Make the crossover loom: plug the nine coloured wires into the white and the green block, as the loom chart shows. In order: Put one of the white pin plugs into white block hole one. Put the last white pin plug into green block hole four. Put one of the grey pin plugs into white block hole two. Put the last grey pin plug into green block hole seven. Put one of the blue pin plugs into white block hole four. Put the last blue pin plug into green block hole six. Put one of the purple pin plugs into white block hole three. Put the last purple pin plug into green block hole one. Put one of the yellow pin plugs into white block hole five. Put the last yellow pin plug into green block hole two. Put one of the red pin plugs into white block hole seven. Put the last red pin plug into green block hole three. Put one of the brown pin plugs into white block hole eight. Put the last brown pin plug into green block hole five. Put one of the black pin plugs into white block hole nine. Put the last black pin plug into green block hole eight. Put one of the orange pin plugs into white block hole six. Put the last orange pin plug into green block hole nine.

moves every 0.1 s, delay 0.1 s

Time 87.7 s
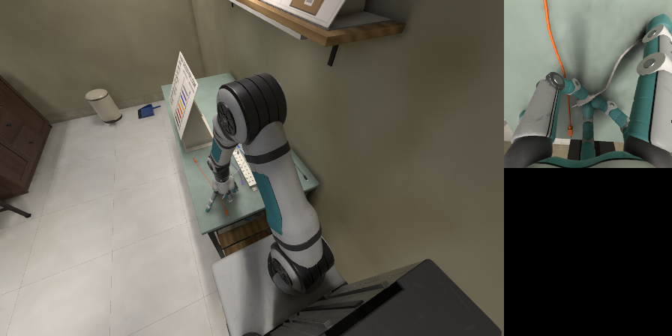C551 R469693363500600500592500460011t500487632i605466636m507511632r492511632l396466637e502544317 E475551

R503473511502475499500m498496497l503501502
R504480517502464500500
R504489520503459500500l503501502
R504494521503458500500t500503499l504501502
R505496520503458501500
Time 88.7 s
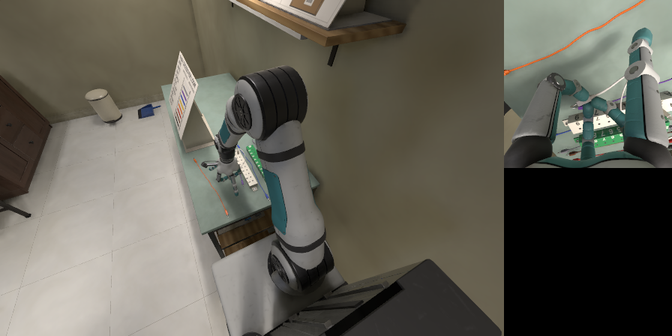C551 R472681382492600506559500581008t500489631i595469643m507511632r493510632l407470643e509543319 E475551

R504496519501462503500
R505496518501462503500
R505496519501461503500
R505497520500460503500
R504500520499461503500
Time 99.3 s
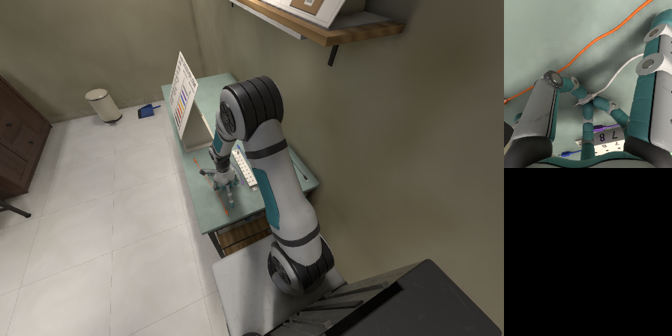C551 R468694376500600500580500560014t500485632i611464631m509512633r491513633l387463629e501550325 E475551

Rt500505501m496496500r503496500
Rt500501499m499499499r500499499
Rt500502497i499500500m499498497r501498498l503501503
Ri497501503l506502505
Rt500504497i496501503m498497498r502498498l506502505
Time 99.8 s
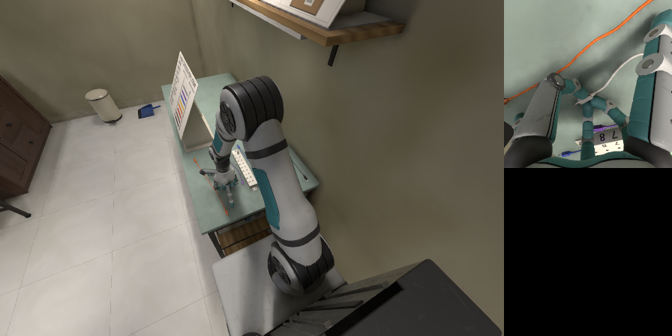C551 R468694376500600500580500560009t500487633i609465632m507510633r493510633l389463630e501550325 E475551

R501500500t500504498i497501502l506502505
R501501500i498501502l506502505
R501502500i494502504l506502505
hold
R502502499i496501503m499498499l504502503
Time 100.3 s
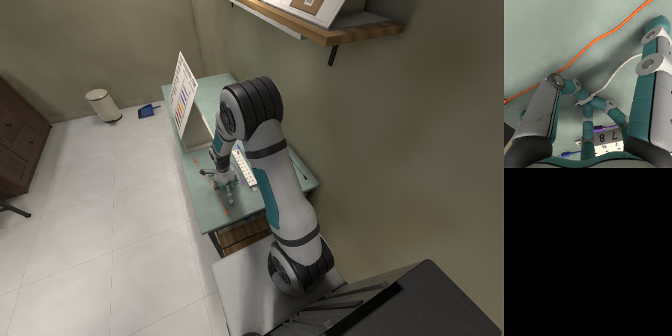C551 R468695376500600500580501560008t500488633i606466635m507509633r493510632l393465635e500550325 E475551

Ri494502504l503501503
hold
Rr501498499l505502503
R502502499l504501503
Rl505502504
R502500499t500504497i494502504l506502505
R502489499
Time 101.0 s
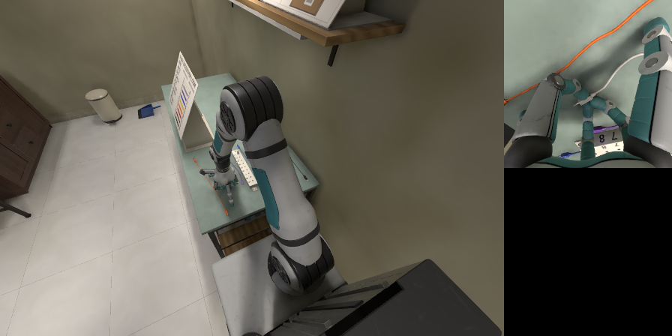C551 R468695376499600500580501560008t500488633i605466635m507509633r493510632l393465635e501550325 E475551

R503477499501497499500i494502504m498497498r502497499l505502504
R507472499502484501500i495502503
R513474499503470503500i495501503
R516482500503464504500i496501503
R516490499502464503500
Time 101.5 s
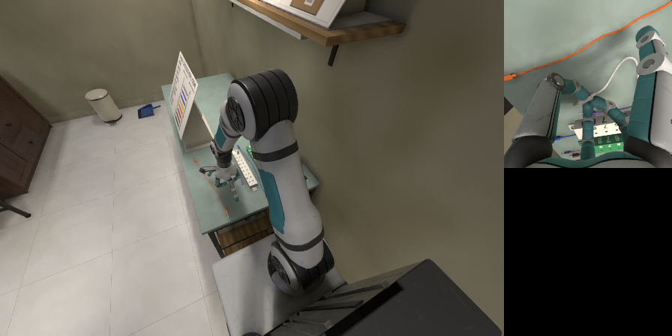C551 R472683376496600503558500582008t500488633i597468641m507509633r493510633l398467639e508542317 E475551

R515494499502464504500i497501502l501500500
R515495500501464504500
R516494500500464504500m499497498l502500501
R515495500500464504500l504501503
R515496500499465504500
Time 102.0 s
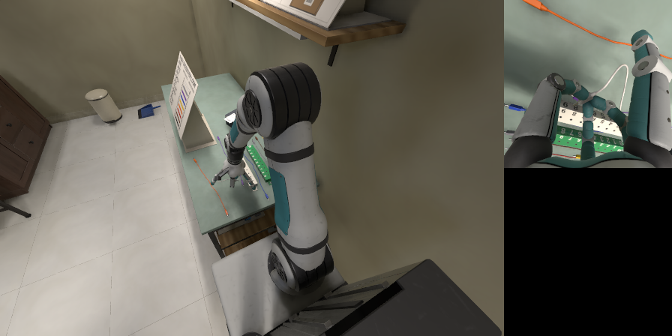C551 R480680376487599499492500600007t500488633i594469643m507509633r493510633l400467640e514540316 E475551

R514503500498466504500
R513510500498468504500l499500499
R508515500499479502500
R503517499
R501511498r501497498l502501501
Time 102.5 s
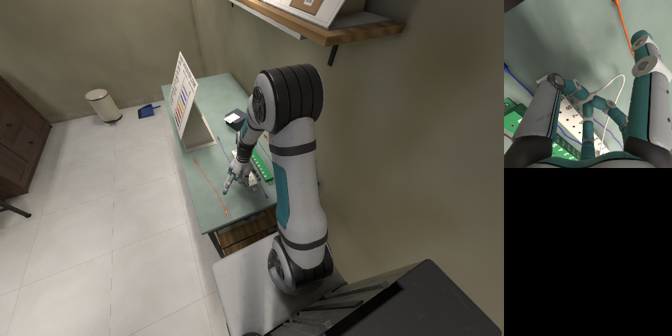C551 R485685375485598489444500583007t500488633i594469643m507509633r493510633l402468641e515544323 E475551

R501503499
hold
Rm499498499l503501501
hold
hold
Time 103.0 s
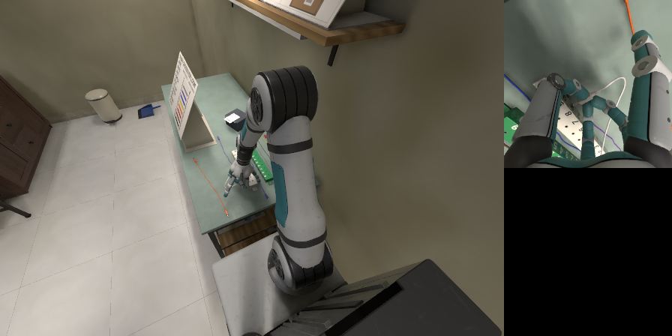C551 R485687375485598489444500583007t500488633i594469643m507509633r493509633l406470643e515544324 E475551

hold
R503505501
R505510503500500501500i501500499r501498498l498499499
R506508503t500503498i503499498r501499499l497499498
R506506502500499501500t500502499i505499497l493499497
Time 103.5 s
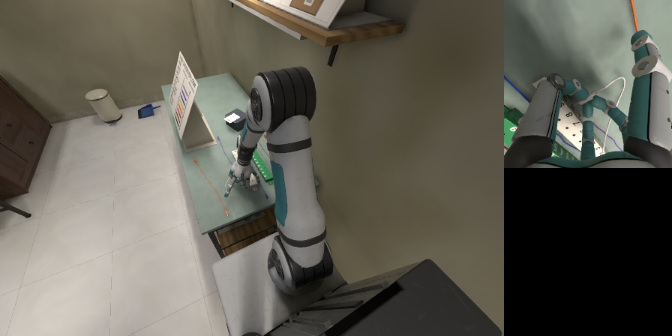C551 R486688377486598490444500583008t500488633i594469643m507509633r493510633l409468643e514545326 E475551

R506503502502499499500i506498497l490499495
R506500502504500496500i505498497l487499494
R506496502506500493500i504499497l492499495
R506492502507500491500i503499498l495499497
R505493502508500490500i503499498
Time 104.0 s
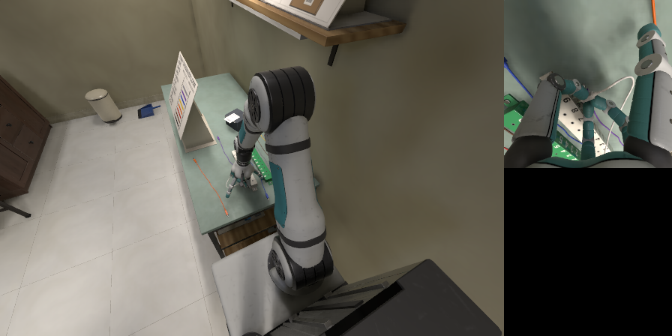C551 R489688378497600497444500583008t500488633i601467638m508509633r494510633l401468640e513544322 E475551

R506494503508500489500m498499499l494498496
R507495504508500489500i501500499l494498496
R507497504508500489500
R506498503507500489500
R505498503506500490500
